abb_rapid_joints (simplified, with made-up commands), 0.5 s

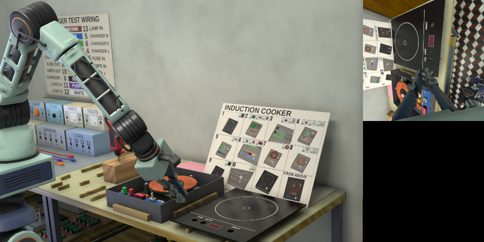R joints 101 42 25 109 37 33 -41, 263 -462 107, 58 1 -81, -78 -29 -56, 10. Torso joints 378. Base. Camera -723 -1419 613, 71 67 -21, 67 -74 -7
MoveAbsJ [101.1,41.8,24.8,108.6,36.6,33.5,-40.6], v10, fine, tool0;
g_MoveTo 10.4;
Set_torso [378.2];
Set_base [0.0,0.0,0.0];

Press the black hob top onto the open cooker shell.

MoveAbsJ [116.3,66.4,28.7,89.5,45.4,52.0,-47.3], v200, fine, tool0;
